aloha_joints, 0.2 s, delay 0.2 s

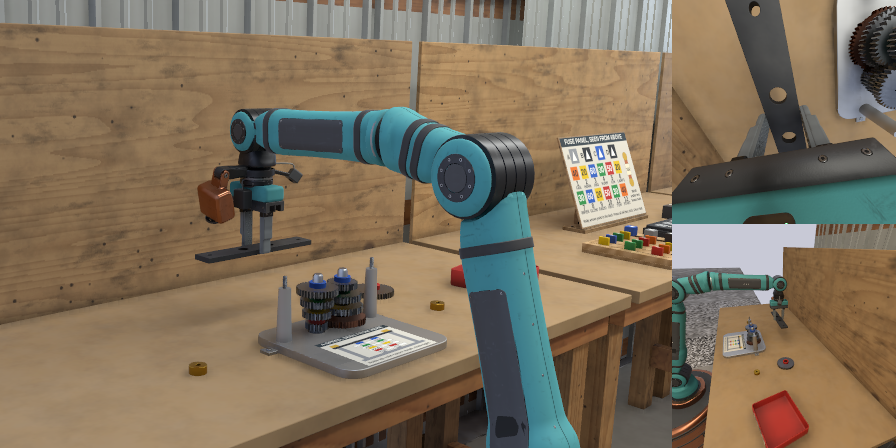R joints 6 11 82 0 87 -94, 768 -75 143, -1 0 -100, -100 4 1, 44. Camera -459 1051 525, 66 -73 -20, -74 -67 3
[0.106, 0.198, 1.428, 0.001, 1.521, -1.637, 0.40]

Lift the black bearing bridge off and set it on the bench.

[0.102, 0.239, 1.543, 0.001, 1.362, -1.634, 0.30]
